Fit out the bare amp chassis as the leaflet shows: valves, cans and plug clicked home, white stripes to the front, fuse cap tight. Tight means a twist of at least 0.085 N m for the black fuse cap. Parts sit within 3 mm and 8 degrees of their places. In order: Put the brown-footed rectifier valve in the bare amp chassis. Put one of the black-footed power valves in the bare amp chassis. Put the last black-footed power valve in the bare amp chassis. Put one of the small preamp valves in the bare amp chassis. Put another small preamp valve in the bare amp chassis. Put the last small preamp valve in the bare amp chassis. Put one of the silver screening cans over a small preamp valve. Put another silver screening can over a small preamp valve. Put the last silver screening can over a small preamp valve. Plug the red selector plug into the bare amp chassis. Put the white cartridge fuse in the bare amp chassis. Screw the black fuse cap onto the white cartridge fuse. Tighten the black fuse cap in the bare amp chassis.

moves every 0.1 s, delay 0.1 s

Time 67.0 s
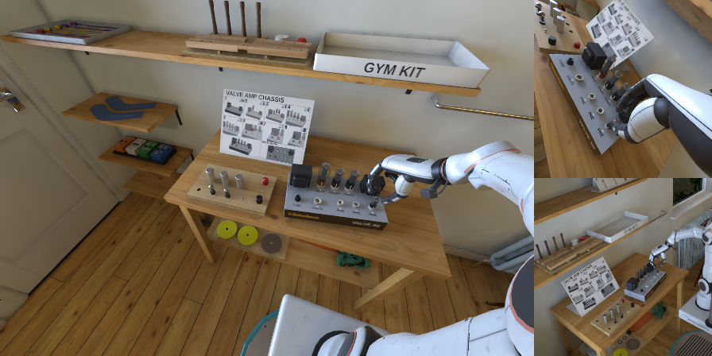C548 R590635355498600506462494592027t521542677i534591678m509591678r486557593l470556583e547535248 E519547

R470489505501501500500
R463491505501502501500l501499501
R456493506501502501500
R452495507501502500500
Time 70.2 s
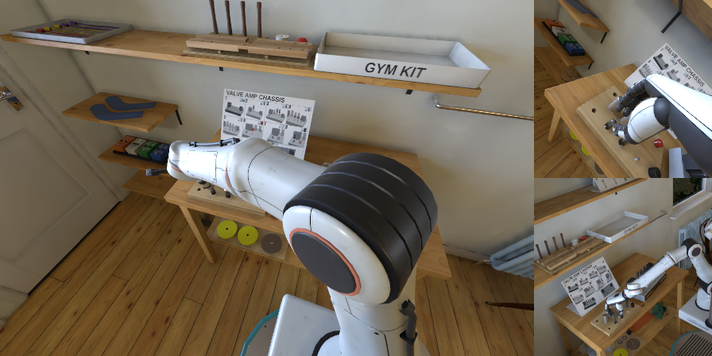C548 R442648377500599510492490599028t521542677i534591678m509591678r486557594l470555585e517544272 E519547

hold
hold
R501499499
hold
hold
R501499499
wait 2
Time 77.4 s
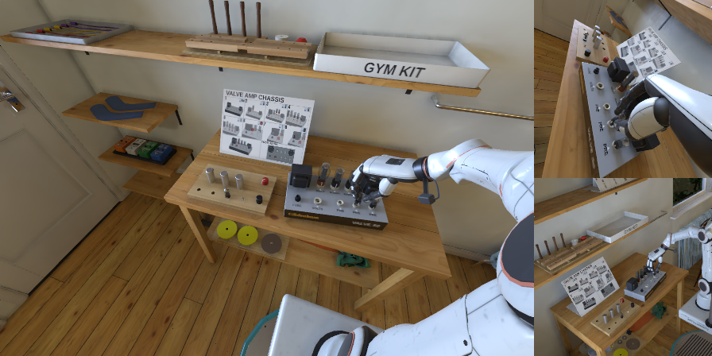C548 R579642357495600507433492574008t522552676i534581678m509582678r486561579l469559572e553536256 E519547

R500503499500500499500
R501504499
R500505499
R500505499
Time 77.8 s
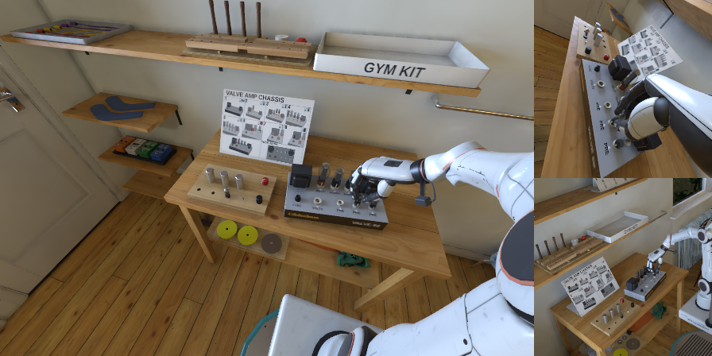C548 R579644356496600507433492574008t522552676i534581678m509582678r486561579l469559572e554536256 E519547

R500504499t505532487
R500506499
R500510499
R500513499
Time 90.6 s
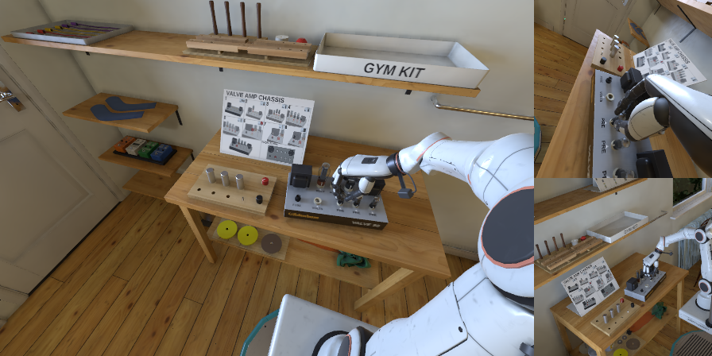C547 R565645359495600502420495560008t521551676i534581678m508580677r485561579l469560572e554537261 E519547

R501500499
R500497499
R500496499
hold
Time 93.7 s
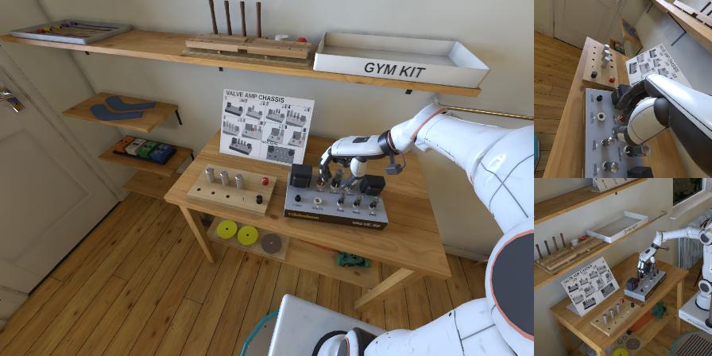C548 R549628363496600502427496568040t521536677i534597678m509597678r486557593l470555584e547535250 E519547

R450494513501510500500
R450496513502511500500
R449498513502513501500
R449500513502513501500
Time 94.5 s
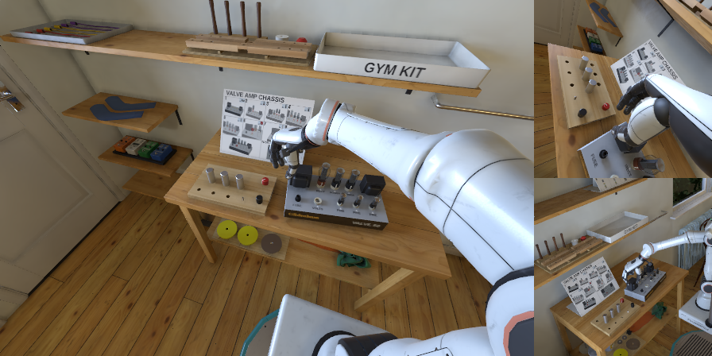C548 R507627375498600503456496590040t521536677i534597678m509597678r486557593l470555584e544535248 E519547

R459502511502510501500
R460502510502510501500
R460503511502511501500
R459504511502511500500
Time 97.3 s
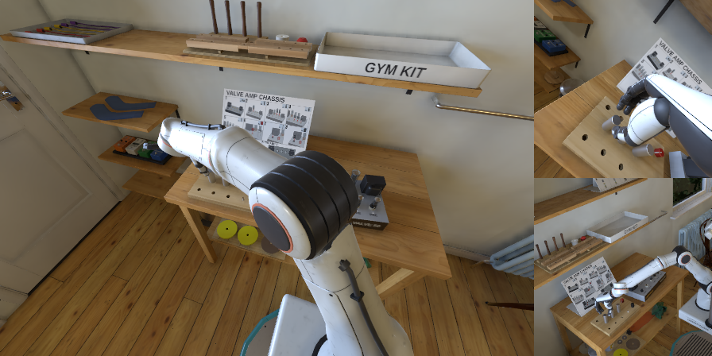C548 R439644394501600507509493599040t521536677i534597678m509597678r486557593l470555584e508553284 E519547

R500507499
R501509499
R501511499
R501510499t500505500i500498500m500498500
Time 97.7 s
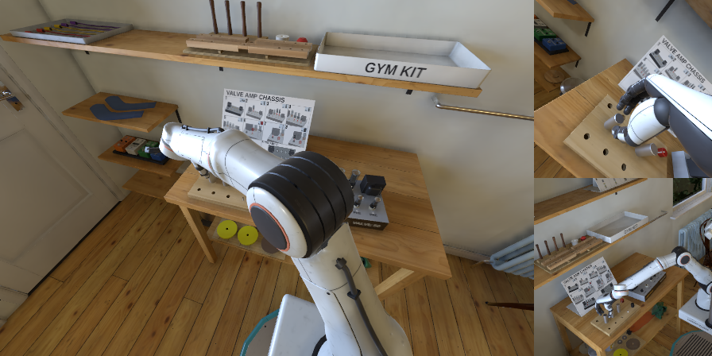C548 R439649394501600507509493599040t521536677i534597678m509597678r486557593l470555584e508554284 E519547

R500507499t500507500i500496500m500495500
R500504499t500507500i500496500
R501501499t500506500i500496500m500495500
Rt500505500i500496500m500495500
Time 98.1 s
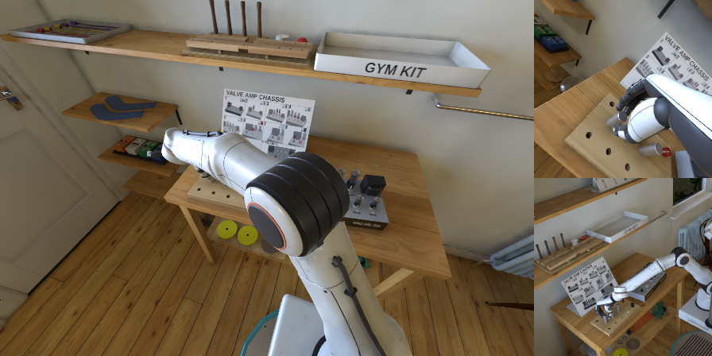C548 R439651394501600507509493599026t521545677i534592678m509592678r486557593l470555584e507555285 E519547

Rt500505500i500496500m500495500
Rt500501500i500495500m500499500
Rt500500499i500495500
Rt501508498i499498500m500496499
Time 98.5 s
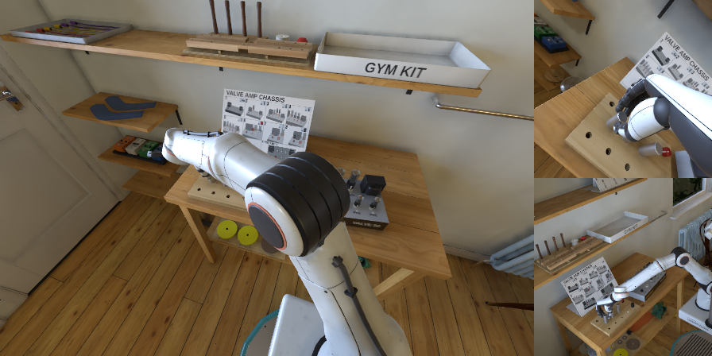C548 R439651394501600507509493599023t521545677i534588678m509590678r486557593l470555584e507554285 E519547

Rt502522493i498493497m500490496r500501497l500501497
Rt502524493i498493497m500490496r500500496l501501496
R501497499t502526491i498488496m500488495r500500496
R501489499r500500496l501501496
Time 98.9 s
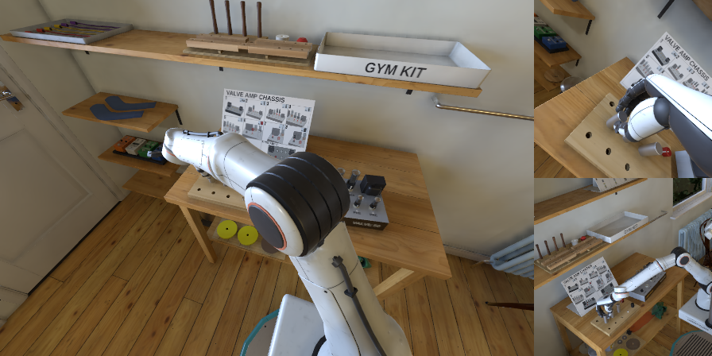C548 R439651394501600507509493599019t522548676i533589678m509589678r486557590l470556581e507554285 E519547

R501479499501500500500r500500496
R504471498t502524492r500501496l501501497
R509468497502500500500m499487495r500501496l500501497
R518468495502500501500
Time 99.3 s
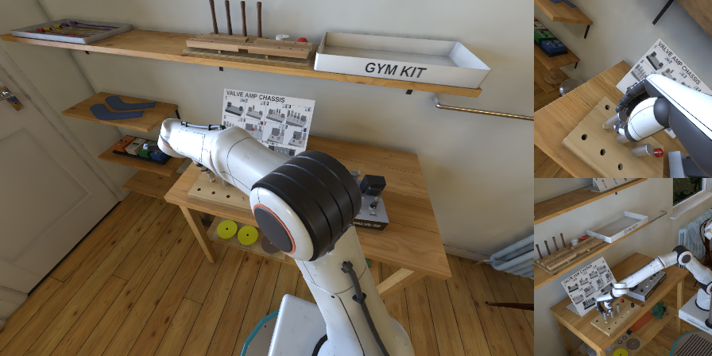C548 R440640393501600509509491599019t522548676i534589678m509589678r486558585l470558577e510551281 E519547

R525470492503499501500r500501496l500501497
R534472489503499501500
R541476487503500501500t502528490i498487496m500486494r500501497l500501497
R548480486504500500500t502531488i498485495m499485493r499502498
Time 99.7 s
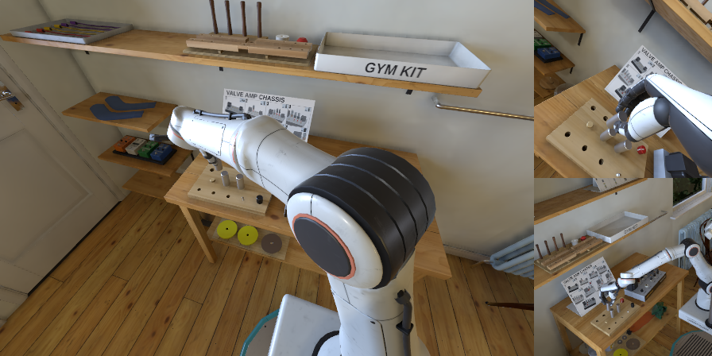C548 R454628390498599514508486599019t522548676i534589678m509589678r486559581l469559574e522542271 E519547

R550484485504499500500t503534486i498484494m499483492
R552488485504499501500r499502499
R552491485504499501500t503534487m500483493r500502499
R552493484503499500500
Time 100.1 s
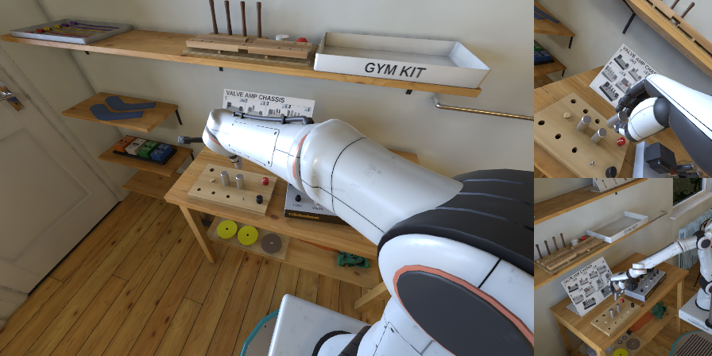C548 R477623384496598521507479598018t522549676i534588677m508588677r485561580l469559572e537536256 E519547

R551493485503500500500
R552493486503500500500
R552493486502499499500
R553493485
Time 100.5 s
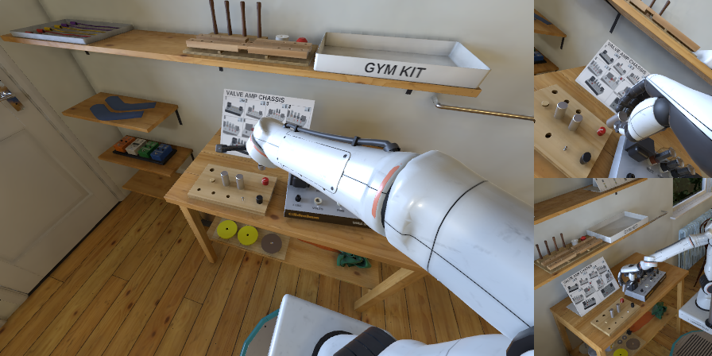C548 R499620378495596526505474597018t522549676i534588677m509589678r486561580l469559572e547535240 E519547

R551493485500499499500
R551493486
R551493487498500499500
R546494488497499499500
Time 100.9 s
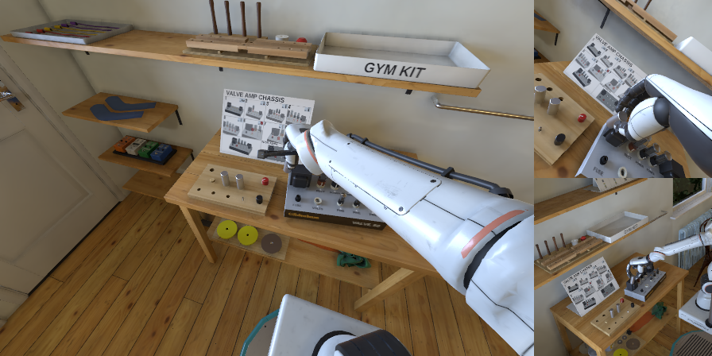C547 R522617372495597526504475597018t522549676i534588677m509589678r486561580l469559572e548537226 E519547

R544495489497499499500
R546495489497500498500
R548495488496499498500
R550496487495499498500
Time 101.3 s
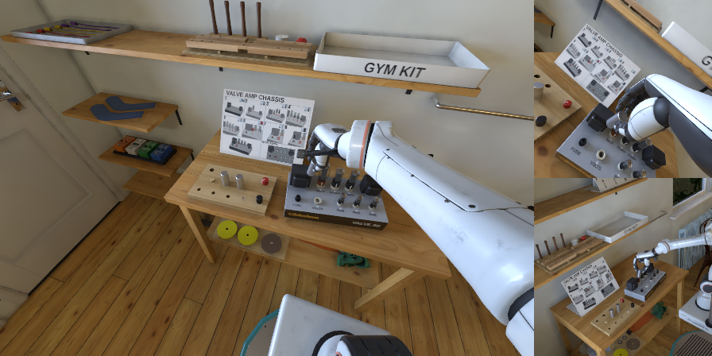C547 R544615366496598521501479598018t522549676i534588677m509589678r486561580l469559572e543538220 E519547

R552497487495499498500
R553498487494499498500
R552499488494499498500
R552501487494499498500
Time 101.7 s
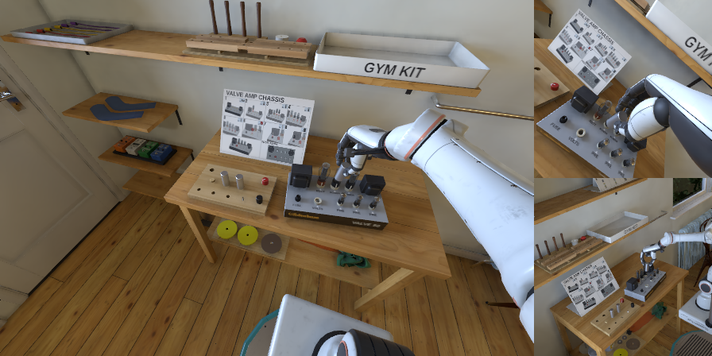C547 R564614361497599515500485599018t522549676i534588677m509589678r486561580l469559572e537537224 E519547

R551503487494500498500
R548506488494500498500
R541509490495499498500
R532512492496500498500
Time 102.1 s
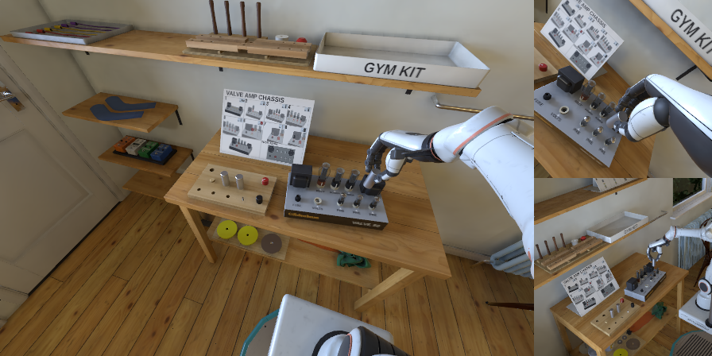C548 R585616356498600508498492600018t522549676i534588677m509589678r486561580l469559572e537536233 E519547

R524515494497500498500
R515516495
R507516497498500499500
R503513499
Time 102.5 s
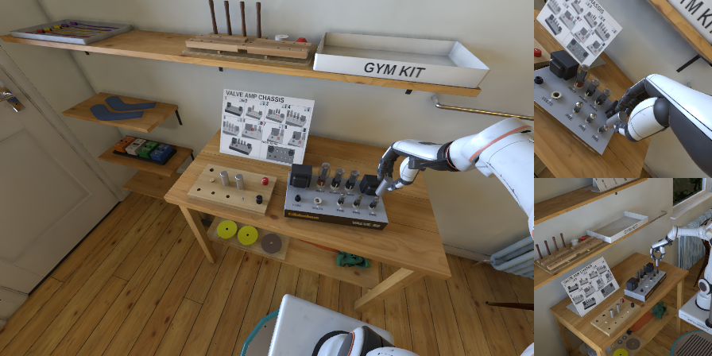C548 R592623354499600505498495600018t522549676i534588677m509589678r486561580l469559572e539535237 E519547

Rt502531488i497485495
Rt501524492i497489497m500487495r500500499
Rt501523492
hold
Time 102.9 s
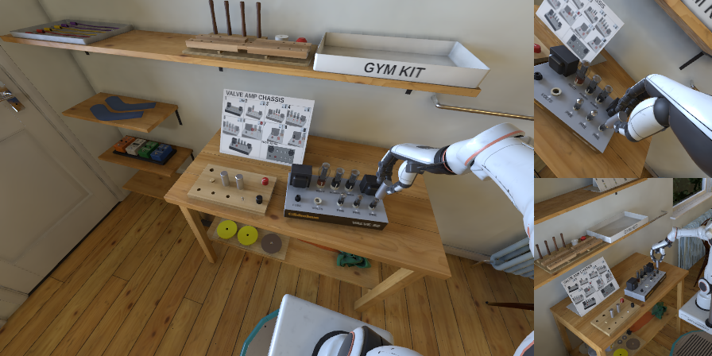C548 R593625354500600505498495600019t521548676i534588678m509589678r486561579l469559572e540535238 E519547

R500500499
hold
R499501499
hold
hold
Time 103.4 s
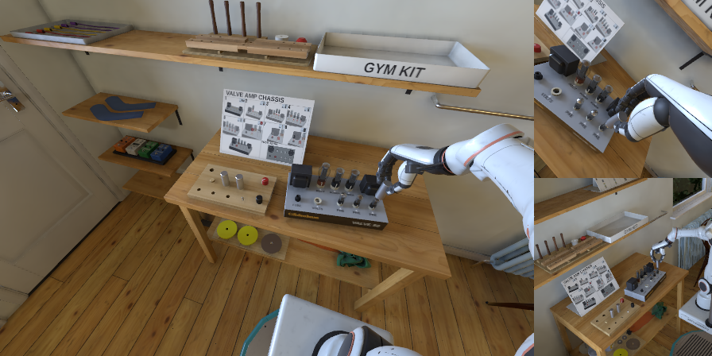C548 R592625354500600505498495600019t521548676i534588678m509589678r486561579l469559572e540535238 E519547

hold
R500501499501500500500
R499504499502500499500
R499507499502500499500
R500509500
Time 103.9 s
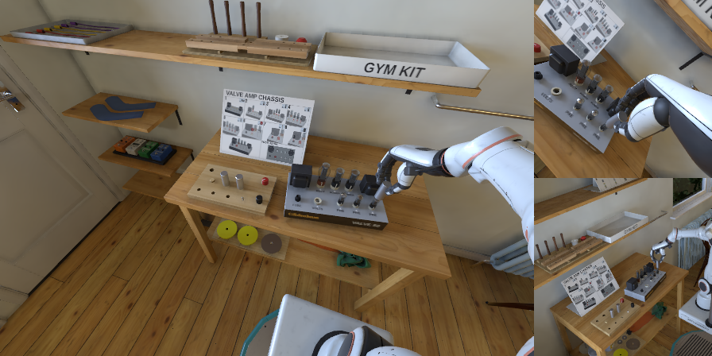C548 R592626354501600506498494600019t521548676i534588678m509589678r486561579l469559572e539535237 E519547

R500512500
R500515499
R500517499
R500517499
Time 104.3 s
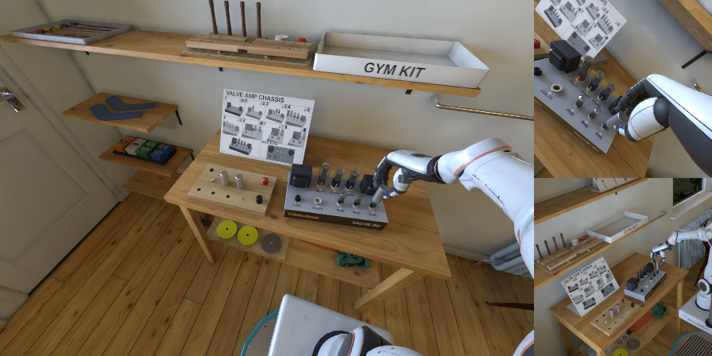C548 R592632354501600507498493600019t521548676i534588678m509589678r486561579l469559572e541535239 E519547

R500515499
R500511500
R500509500
R500508499
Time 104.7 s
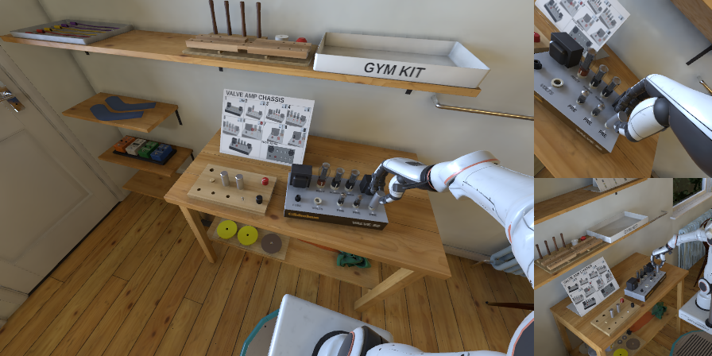C548 R592639354501600507498493600019t521548676i534588678m509589678r486561579l469559572e542535241 E519547

R500507499
R500508499
R500509500
R500509499
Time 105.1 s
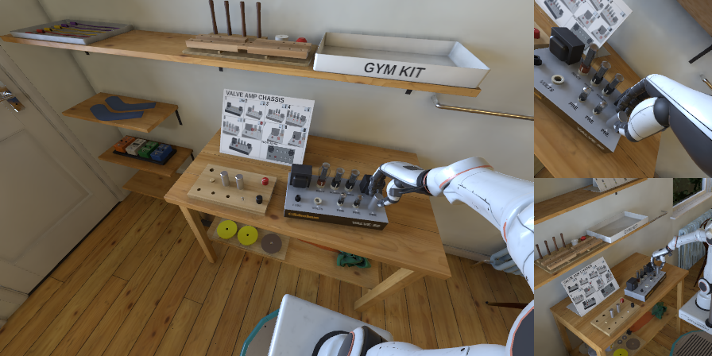C547 R592642354501600507498493600019t521548676i534588678m509589678r486561579l469559572e543535242 E519547

R500512499t502527491i498487496m499485494
R500513499t502530489i498485495m499484493
Rt504535486i497484495m499484493
hold
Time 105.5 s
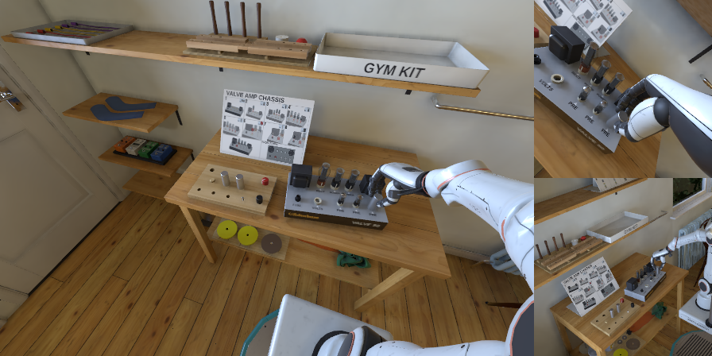C547 R592643355501600508498492600018t522548676i534588677m509588677r486561579l469559572e544535243 E519547

R500508499i497485495
R500504499
R500500499
R500497500
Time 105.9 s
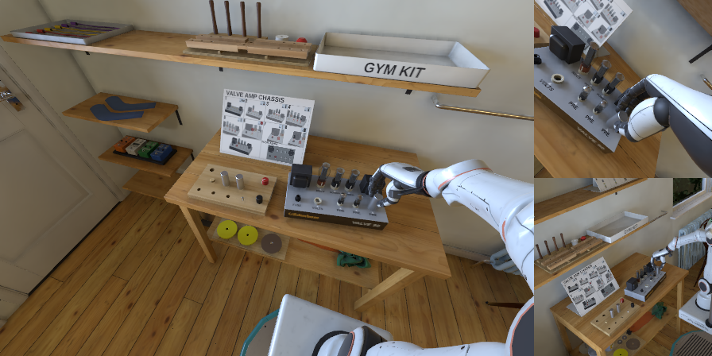C547 R592642354501600507498493600018t522549676i534588678m509589677r486561579l469559572e543535242 E519547

R500497500
Rt503532488i498486495m499485494
Rt504535486i497484495m499483493
hold
Rt503527490i498488496m500488495
R500499499t501509498i500496499m500496499
Rt500499500i501500500m500501500
Rt500499500i500501500m500501500
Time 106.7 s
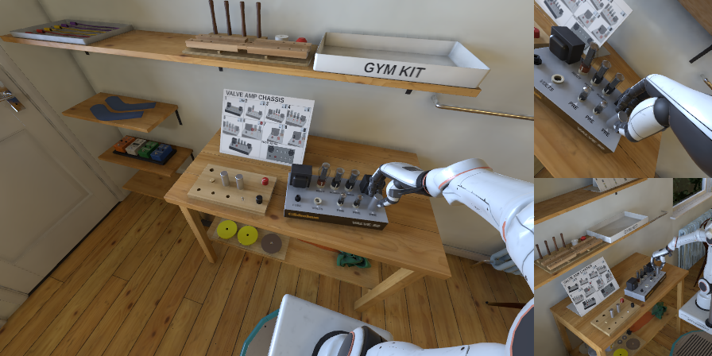C548 R592642354501600507498493600022t522546677i535589678m508590678r486561579l469559572e543535242 E519547

R500500499t500499500i500502500m500502500
Rt500498500i499502500m500502500
Rt500493500i499506500m500506500r500499502l500499502
Rt500490500i499508500m500508500
Rt500493500i500506500m501505500r500497508l501497507
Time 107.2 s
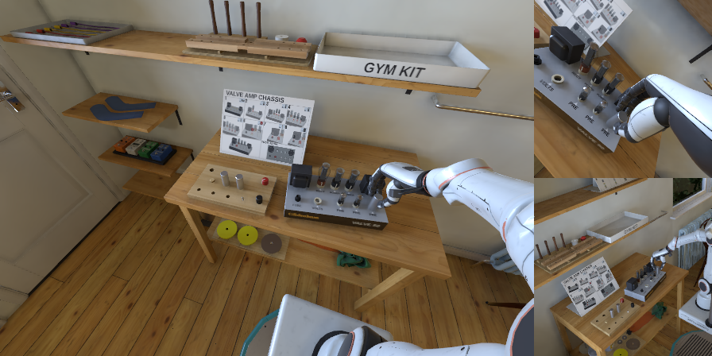C548 R592642354501600507498493600031t521542677i534594678m508594678r486560580l469559573e543535242 E519547

Ri500501500m501500500r500498505l501498504
R500498500r500496506l501498508
R500490500r500499507
R500481500t500499500i500501500m500501500l501499505
